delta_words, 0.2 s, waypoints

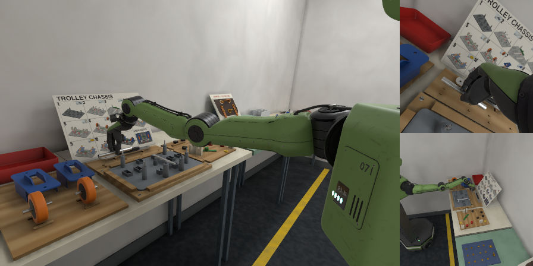R -323 317 837, -2 100 0, -77 -2 64, 9, tips 15 37 125, 23 61 125, 6 61 126, -10 40 60. Base. Camera 383, 2 26 97, 100 -6 0

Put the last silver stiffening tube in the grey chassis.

R up 47 away 11 tipaway 2 cw 1 tipleft 4 close 8t501513496i499495498m499493497r500500498 B500500500
